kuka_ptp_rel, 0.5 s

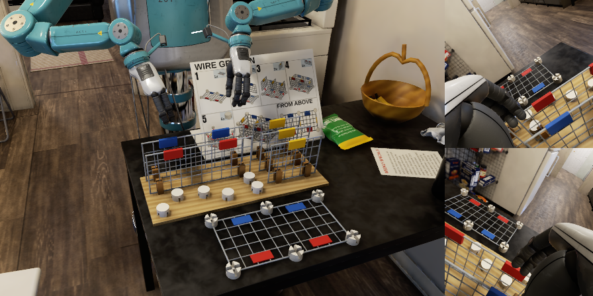R joints 43 46 -63 122 26 -69 75, 443 -130 210, 0 28 -96, 100 -1 0, 45, tips 15 17 124, 21 76 126, 4 76 125. L joints 74 35 -98 121 28 -74 101, 425 64 216, -1 -20 -98, -100 1 1, 45, tips 15 -17 124, 21 -76 126, 4 -76 125. Torso joints 388. Camera 1335 -303 681, -79 29 -54, 34 94 0

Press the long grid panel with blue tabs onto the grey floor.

R: PTP_REL {A1 -1.75, A2 -0.50, A3 -0.62, A4 -1.93, A5 -2.12, A6 2.25, A7 0.06}
R: GRIP(26.6)
R: SET_thumb({thumb_x 0.5, thumb_y 9.1, thumb_z -1.4})
R: SET_index({index_x 0.0, index_y -7.5, index_z -1.4})
R: SET_middle({middle_x 0.0, middle_y -3.9, middle_z -0.4})
L: PTP_REL {A1 -3.70, A2 -6.01, A3 1.07, A4 -9.32, A5 -2.24, A6 5.29, A7 0.61}
L: GRIP(26.8)
L: SET_thumb({thumb_x 0.5, thumb_y -9.1, thumb_z -1.4})
L: SET_index({index_x 0.0, index_y 7.5, index_z -1.5})
L: SET_middle({middle_x 0.0, middle_y 3.6, middle_z -1.0})
